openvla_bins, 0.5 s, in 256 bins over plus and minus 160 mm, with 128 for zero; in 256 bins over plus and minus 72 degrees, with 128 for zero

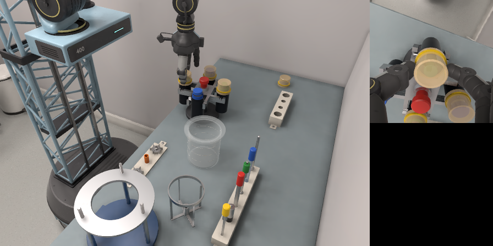R 1 -189 1106, -2 75 66, 19 -64 74, 41, tips 0 -34 175, 30 103 173, 0 30 177, -30 95 176. Base. Camera 746, 0 -76 -65

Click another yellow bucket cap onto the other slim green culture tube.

128 132 132 128 128 128 44 128 128 128 128 128 128 128 128 128 128 128 128 128 128 128
